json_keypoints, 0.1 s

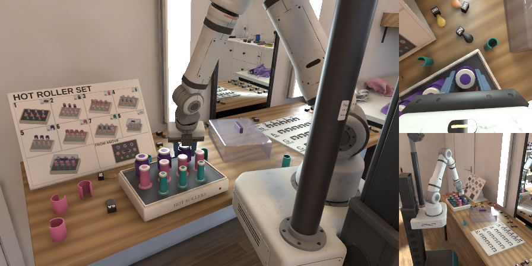R 373 300 80, 34 -3 -94, -11 -99 0, 44. Base. Camera -446 467 533, 88 -23 -41, -24 -97 3
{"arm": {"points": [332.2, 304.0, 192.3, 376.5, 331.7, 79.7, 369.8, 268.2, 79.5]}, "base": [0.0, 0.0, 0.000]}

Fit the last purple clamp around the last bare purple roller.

{"arm": {"points": [332.2, 302.5, 185.4, 375.5, 326.9, 72.7, 369.6, 271.5, 72.2]}}
